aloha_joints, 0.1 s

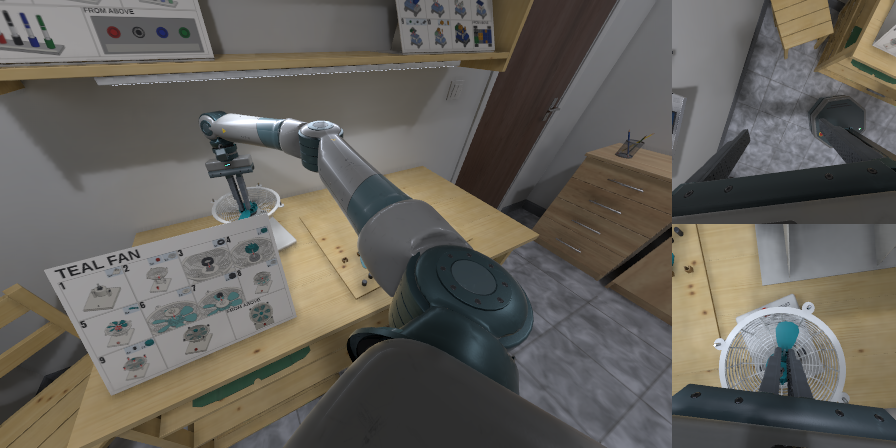R joints 93 39 -93 54 -82 98 -119, 720 -414 153, -16 6 -99, 71 70 -7, 11. L joints 14 116 5 111 121 -98 21, 378 533 386, 0 0 -100, 0 -100 0, 128. Torso joints 671. Base. Head -56 40. Camera 103 -69 606, 43 -63 -64, -83 -56 0
[0.246, 2.025, 0.086, 1.929, 2.113, -1.718, 0.363, 1.00, 1.627, 0.682, -1.622, 0.937, -1.425, 1.718, -2.081, 0.08, 0.671, 0.000, 0.000, 0.000, -0.971, 0.699]

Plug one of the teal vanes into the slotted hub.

[0.247, 2.025, 0.086, 1.929, 2.113, -1.718, 0.363, 1.00, 1.620, 0.682, -1.622, 0.936, -1.427, 1.710, -2.082, 0.00, 0.671, 0.000, 0.000, 0.000, -0.970, 0.699]
